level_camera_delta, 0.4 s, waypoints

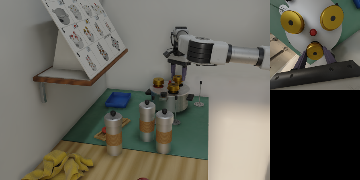R 218 484 1338, 0 100 0, -73 0 68, 52. Base. Camera 633, 0 38 92, 100 1 0

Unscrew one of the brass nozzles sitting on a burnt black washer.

R500500500501448499515
